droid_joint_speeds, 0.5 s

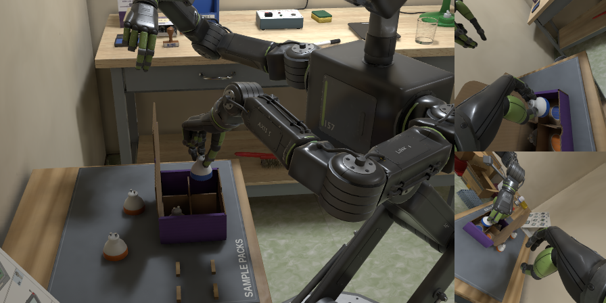R joints 80 75 -35 96 117 -87 -42, 428 -351 302, 34 12 -93, 35 90 24, 36, tips 15 21 124, 24 72 125, 6 72 125, -10 40 66, -22 39 60. L joints 93 14 -81 105 81 -56 6, 391 -141 139, 18 -9 -98, -6 99 -10, 15, tips 15 -31 124, 24 -59 126, 6 -61 125, -10 -43 56, -22 -42 51. Torso joints 342. Base. Camera 903 769 754, -47 -73 -50, -84 54 0

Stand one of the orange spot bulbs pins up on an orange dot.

[-0.30, -0.44, -0.21, -0.19, -0.20, 0.10, -0.37, 0.63, 0.000, 0.000, 0.000, 0.000, 0.000, 0.000, 0.000, 0.000, 0.000, 0.000, 0.000, 0.000, 0.000, 0.000, 0.000, 0.00, 0.00, 0.00, 0.00, 0.00, 0.00, 0.01, 1.00, 0.000, 0.000, 0.000, 0.000, 0.000, 0.000, 0.000, 0.000, 0.000, 0.000, 0.000, 0.000, 0.000, 0.000, 0.000, 0.000, 0.000, 0.000, 0.000]
